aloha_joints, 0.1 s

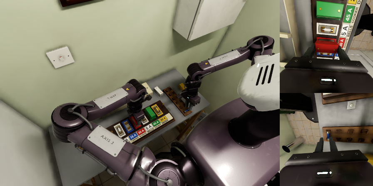R joints 101 52 -125 122 -69 4 -114, 313 -222 910, -24 0 -97, 97 1 -24, 20. L joints 102 34 -115 115 -69 1 -101, 404 121 947, 0 0 -100, -100 -1 0, 71. Torso joints 790. Base. Camera 83 298 1734, 48 -30 -82, -51 -86 2
[1.774, 0.596, -2.014, 2.004, -1.201, 0.014, -1.758, 0.65, 1.758, 0.907, -2.186, 2.130, -1.209, 0.077, -1.995, 0.18, 0.790, 0.000, 0.000, 0.000]

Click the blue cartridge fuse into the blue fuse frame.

[1.773, 0.598, -2.015, 2.003, -1.200, 0.014, -1.762, 0.56, 1.757, 0.901, -2.182, 2.129, -1.209, 0.079, -1.989, 0.18, 0.790, 0.000, 0.000, 0.000]
